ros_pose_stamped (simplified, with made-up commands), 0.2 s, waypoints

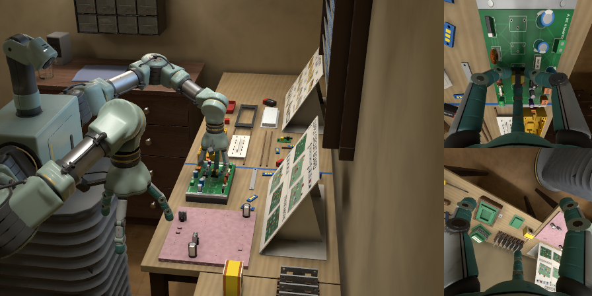R 386 -318 318, 0 0 -100, 0 100 0, 142, tips 0 -82 147, 71 41 147, -71 41 147. L 453 395 53, 0 -4 -100, -87 -49 2, 25, tips 0 21 146, 17 -10 146, -17 -10 146. Base. Camera 708 -1236 984, -12 88 -46, 99 14 0
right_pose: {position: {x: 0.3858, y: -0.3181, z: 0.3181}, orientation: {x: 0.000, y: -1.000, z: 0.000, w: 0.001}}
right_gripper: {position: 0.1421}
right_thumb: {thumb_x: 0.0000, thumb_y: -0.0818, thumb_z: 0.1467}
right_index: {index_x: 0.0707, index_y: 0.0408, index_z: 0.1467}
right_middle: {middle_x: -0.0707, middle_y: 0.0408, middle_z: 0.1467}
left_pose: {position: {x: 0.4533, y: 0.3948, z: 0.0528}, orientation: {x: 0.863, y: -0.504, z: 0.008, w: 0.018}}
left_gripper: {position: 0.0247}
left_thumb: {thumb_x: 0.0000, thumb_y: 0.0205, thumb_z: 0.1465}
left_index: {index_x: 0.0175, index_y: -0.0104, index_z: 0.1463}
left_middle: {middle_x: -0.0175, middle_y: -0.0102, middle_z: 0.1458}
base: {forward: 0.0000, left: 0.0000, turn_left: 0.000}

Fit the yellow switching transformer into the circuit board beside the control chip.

right_pose: {position: {x: 0.3858, y: -0.3187, z: 0.3180}, orientation: {x: 0.000, y: -1.000, z: 0.000, w: 0.002}}
left_pose: {position: {x: 0.4533, y: 0.3955, z: 0.0487}, orientation: {x: 0.864, y: -0.504, z: 0.007, w: 0.016}}
left_gripper: {position: 0.0096}
left_thumb: {thumb_x: 0.0000, thumb_y: 0.0143, thumb_z: 0.1435}
left_index: {index_x: 0.0115, index_y: -0.0044, index_z: 0.1433}
left_middle: {middle_x: -0.0116, middle_y: -0.0064, middle_z: 0.1430}
base: {forward: 0.0001, left: -0.0001, turn_left: 0.000}
